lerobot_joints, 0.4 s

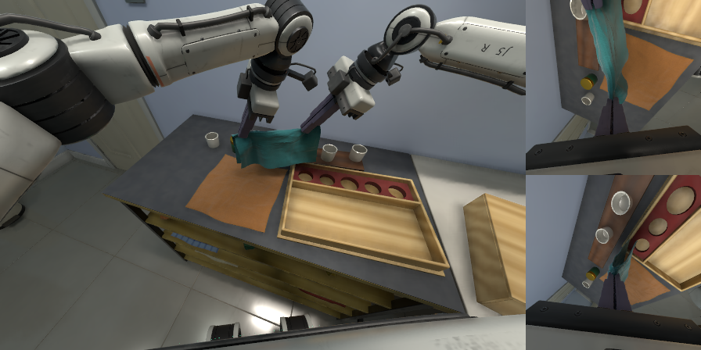R joints 107 50 -99 91 -70 64 -56, 568 -172 195, 29 43 -85, -94 -2 -33, 2. L joints 103 -5 -90 61 78 -105 -23, 561 6 196, 30 31 -90, -95 -2 -32, 2. Torso joints 284. Base. Camera 149 -8 472, 67 -6 -74, -9 -100 0
{"right_j1.pos": 107.5, "right_j2.pos": 49.9, "right_j3.pos": -98.9, "right_j4.pos": 91.4, "right_j5.pos": -69.9, "right_j6.pos": 64.1, "right_j7.pos": -56.2, "right_grip.pos": 1, "left_j1.pos": 103.0, "left_j2.pos": -5.3, "left_j3.pos": -89.9, "left_j4.pos": 61.2, "left_j5.pos": 77.6, "left_j6.pos": -104.7, "left_j7.pos": -22.9, "left_grip.pos": 1, "t1.pos": 284.4, "forward.pos": 0.0, "left.pos": 0.0, "turn_left.pos": 0.0}

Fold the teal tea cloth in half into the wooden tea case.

{"right_j1.pos": 107.1, "right_j2.pos": 52.3, "right_j3.pos": -98.2, "right_j4.pos": 90.8, "right_j5.pos": -69.4, "right_j6.pos": 66.1, "right_j7.pos": -61.9, "right_grip.pos": 2, "left_j1.pos": 102.7, "left_j2.pos": -8.4, "left_j3.pos": -89.3, "left_j4.pos": 59.3, "left_j5.pos": 77.1, "left_j6.pos": -104.8, "left_j7.pos": -19.0, "left_grip.pos": 2, "t1.pos": 284.4, "forward.pos": -0.1, "left.pos": 0.0, "turn_left.pos": 0.0}
